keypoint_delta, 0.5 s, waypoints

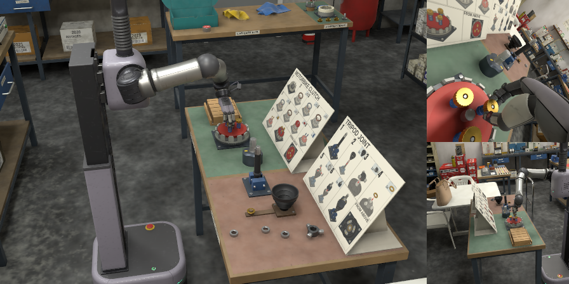R 46 1029 1851, 0 100 0, 24 0 -97, 17, tips 13 23 104, 20 53 105, 6 52 105, -8 37 47. Base. Camera 1123, -1 52 86, 100 2 0

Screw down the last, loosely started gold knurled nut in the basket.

R501500502527499475472500523t504524491i498487495m499490496r500500500 B500500500
